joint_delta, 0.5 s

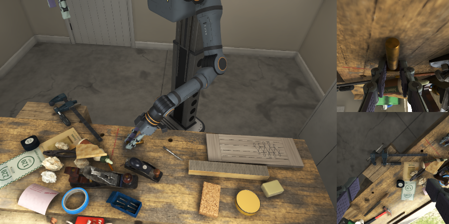R joints 105 -23 11 7 -115 26, 606 32 459, 0 0 -100, 0 100 0, 106. L joints 6 32 83 53 -55 -35, 581 351 23, 58 -26 -77, 42 91 0, 21. Torso joints 816. Camera 848 870 790, -47 -51 -72, -76 65 3

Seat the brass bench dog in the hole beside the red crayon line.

R503500495501502500500 L514547473626442346491
